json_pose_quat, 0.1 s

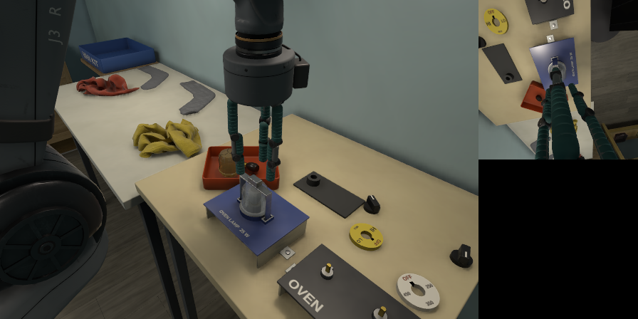R 523 126 166, 3 2 -100, -86 -50 -4, 48. Camera 235 -182 474, 51 64 -58, 77 -63 -2
{"arm": {"position": [0.523, 0.126, 0.166], "rotation": [0.016, -0.867, 0.498, -0.009], "gripper": 0.048}}

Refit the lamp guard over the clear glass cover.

{"arm": {"position": [0.523, 0.126, 0.203], "rotation": [0.016, -0.867, 0.498, -0.007], "gripper": 0.060}}
